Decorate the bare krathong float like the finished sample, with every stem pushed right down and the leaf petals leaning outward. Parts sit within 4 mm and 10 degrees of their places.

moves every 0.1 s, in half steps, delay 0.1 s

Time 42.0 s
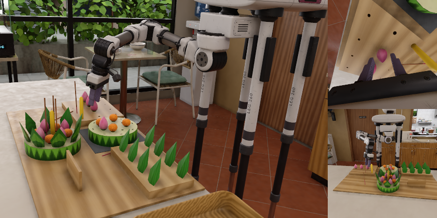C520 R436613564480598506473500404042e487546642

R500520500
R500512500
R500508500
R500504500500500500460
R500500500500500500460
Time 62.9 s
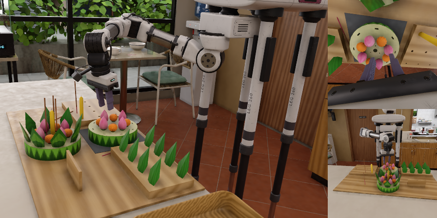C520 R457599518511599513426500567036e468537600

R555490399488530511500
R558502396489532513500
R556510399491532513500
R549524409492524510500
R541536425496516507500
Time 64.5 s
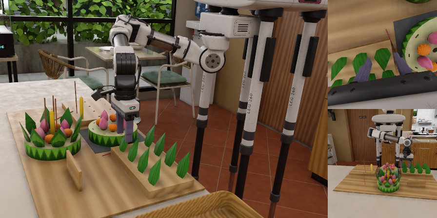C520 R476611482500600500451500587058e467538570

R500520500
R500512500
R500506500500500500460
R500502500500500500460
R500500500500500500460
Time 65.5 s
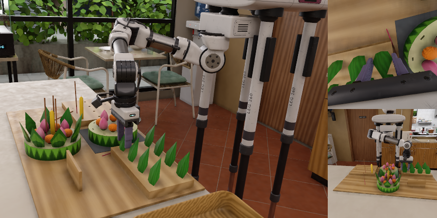C520 R476614482500600500451500587048e467539570

R491422521500486500500
R477422547500468500500
R465434573500448500500e498488579
R460454585500434500500
R458470587501424498500
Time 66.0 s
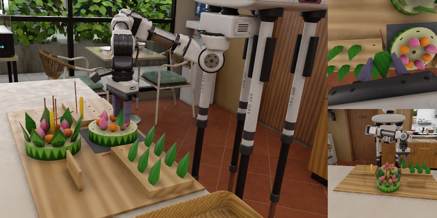C520 R472596491500600500432500573048e468532582

R458478587502418500500
R458480587502418500500
R458482587502418500500
R458488585500418500500
R458504587500424500500
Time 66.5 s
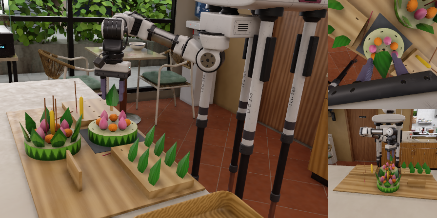C520 R461589515499600501400499508048e470536605

R460520585502432500500
R469546566502448500500
R480568542500464500500
R489564521500480500500
R496546507500492500500
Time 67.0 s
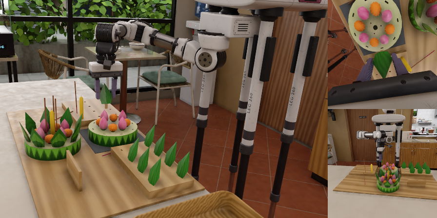C520 R453598535499600501411499455048e474546622

R500522500
hold
R500500500
hold
R500502500
R500506500
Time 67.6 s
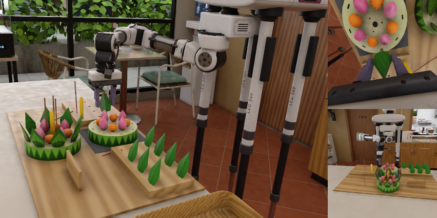C520 R452604536499600501413499452048e474550623

R500510500
R500510500
R502510500
R502512500
R500512500
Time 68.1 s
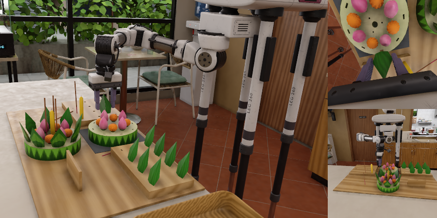C520 R452607535499600501412499452048e474551623

R500510500
R500510500
R500512500
R500512500
R500512500
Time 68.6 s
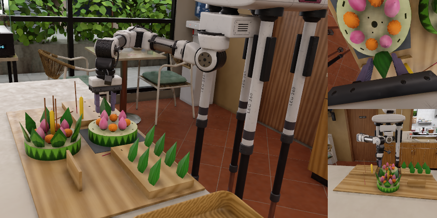C520 R452610536499600501412499452048e473552623

R500512500
R500508500
R500504500
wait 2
R500500500500500500510
R500500500500500500507
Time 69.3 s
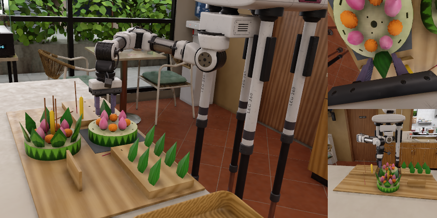C520 R452612536499600501413499452048e473553623

hold
hold
R500498500
R500484500
R500466500
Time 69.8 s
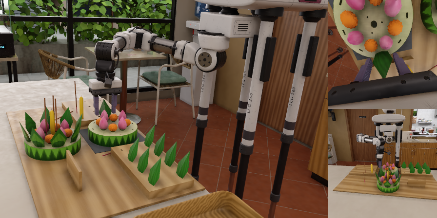C520 R452612536499600501413499452055e473553623

R503454497
R508450492500502500500
R528458472500514500500
R550470452500530500503
R565482440500550500500
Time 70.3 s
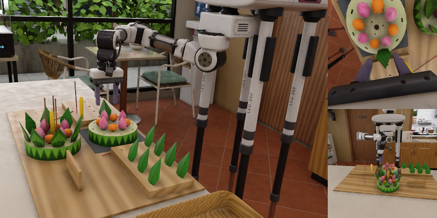C520 R455601533499600501410499455055e473547621

R570490434500568500500
R570494436500580500500
R566496437500586500500e487476435
R565498440500588500500e491474434
R563498440500590500500
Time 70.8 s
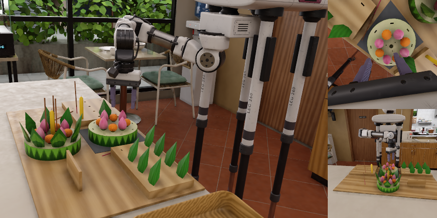C520 R473598515499600501401499517058e469539605

R565498438500588500500
R568502435498582500500e497484424
R566514437498568500500e491514424
R560528443500552500500e493520425
R542534462500530500500
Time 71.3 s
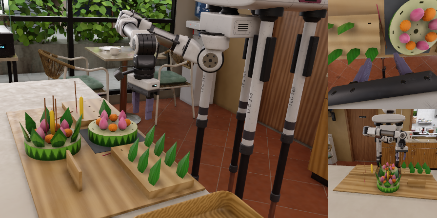C520 R490599498500600500440500580058e467534585

R522532480498514500500
R509520494
hold
hold
hold
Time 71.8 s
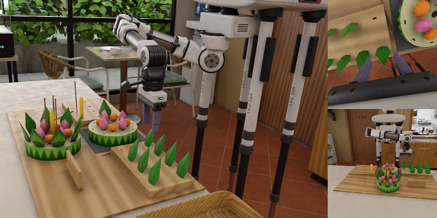C520 R496605492500600500452500588058e467537577

R498518500500498500500
R499534502500496500500
R500542502
R500538500500498500500
R500530500
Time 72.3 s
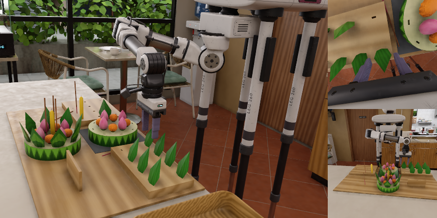C520 R496612493500600500451500587058e466540577

R500520500
R500512500
R500506500500500500460
R500502500500500500460
R500500500500500500460
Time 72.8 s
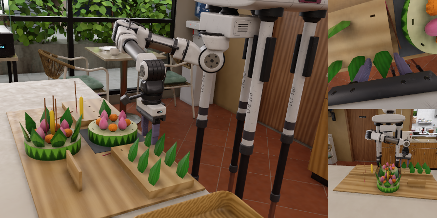C520 R496616493500600500450500587058e466542576

hold
R500500500500500500490
R500500500500500500490
R500496500500500500490
R500482500
R498462500
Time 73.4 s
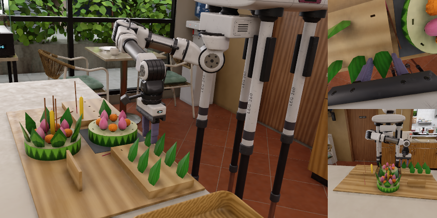C520 R496615493500600500450500587048e466542576

R491438504500492500500
R480424511500480500500
R458430523500456500500
R438444532502434500500
R427462537501418498500
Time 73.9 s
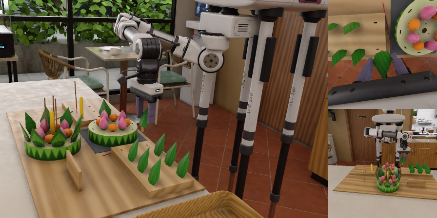C520 R490599496500600500431500573048e467536582

R428478539501408498500
R431488538500402500500
R433490536500400500500
R433492536500400500500
R433494536500398500500
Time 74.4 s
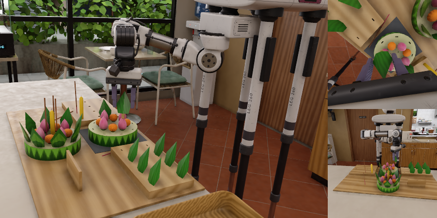C520 R471593507500600501400500494048e466542596

R433494536500400502500
R431494536500402502500
R428500539500406500500
R424512540500412500500e507506535
R433532536500428500500e508502531
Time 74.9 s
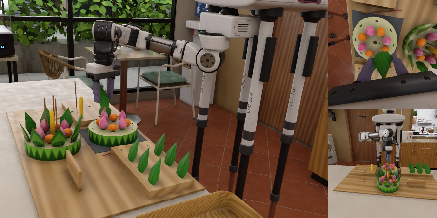C520 R452592518499600500443499418048e467549605

R447548528500448502500
R469552516500470500500
R487542505498488500500
R499524502
hold
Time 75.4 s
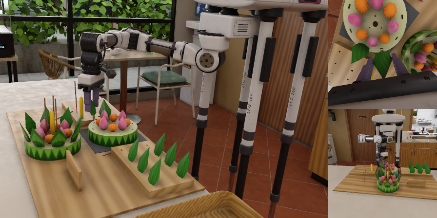C520 R442604523498600500473499404048e468553610

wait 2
R500502498
R501506498502498500500
R502510500
R502512500
R500512500
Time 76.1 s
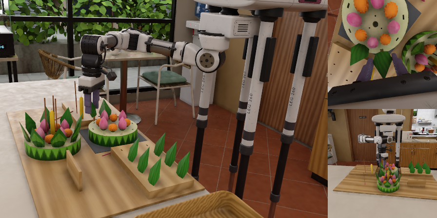C520 R443605523498600500474500404048e468554610

R500512500
R500512500
R500512500
R500510500
R500510500
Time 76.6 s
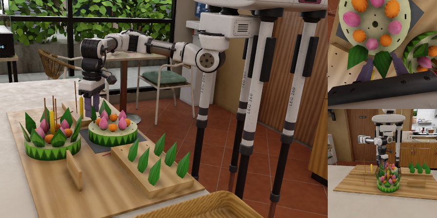C520 R443608523498600500474500404048e468555610

R500512500
R500512500
R500512500
hold
hold
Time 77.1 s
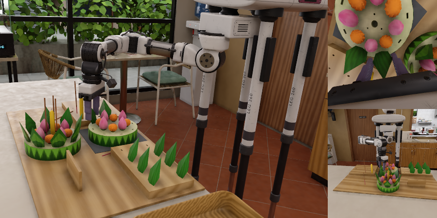C520 R443611523498600500474500404048e468557610

hold
R500500498500500498510
R500500498500500498507
R500500500500500500500
hold
R500492500
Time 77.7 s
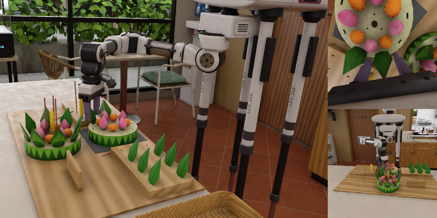C520 R443611523499600500474500404058e468557610

R500474500
R501458498
R503450495
R514454482500510500500
R533466459500524500500
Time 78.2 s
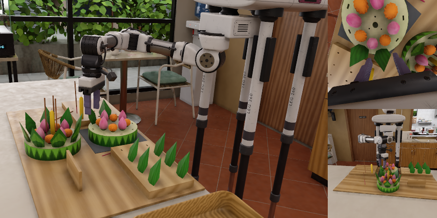C520 R443604523498600500474500404055e468553610

R547478440502542500503
R553488433502564500500
R553494433500580500500
R549496436500588500500
R547498440500592500500e496488445
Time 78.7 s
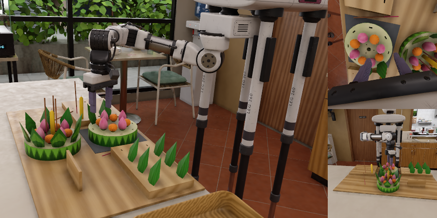C520 R454598507499600501433500426058e465547596

R545498443500596502500
R543500443500596502500
R543498443498596500500
R543498443498596500500
R545498443500596502500
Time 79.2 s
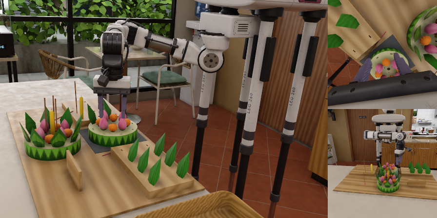C520 R466597491500600501400500504058e465542581

R548500438500594502500
R549502436500590500500
R551510435498578500500
R550524438500560502500
R538532449500540502500
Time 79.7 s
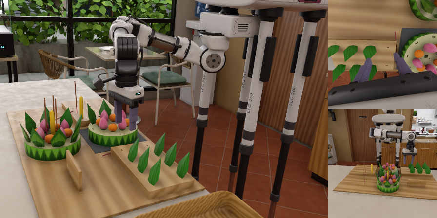C520 R479598474500600500436500577058e468537564

R522534472498522500500
R508526490
R501512498
hold
R500500500
